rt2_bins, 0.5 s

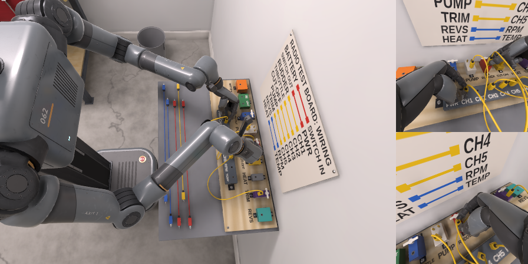R 681 -34 71, 27 57 -78, 68 -68 -27, 0, tips 11 37 123, 24 55 124, 6 45 63, -14 43 57. L 602 87 51, -7 -61 -79, -98 -10 17, 0, tips 15 -37 123, 24 -56 125, 6 -45 63, -14 -43 57. Base. Camera 418 -299 850, 7 38 -92, 100 -7 5

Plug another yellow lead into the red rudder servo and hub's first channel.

0 129 129 127 128 128 128 255 128 128 128 128 128 128 128 128 128 128 128 128 128 127 127 128 128 128 255 128 128 128 128 128 128 128 128 128 128 128 128 128 128 128
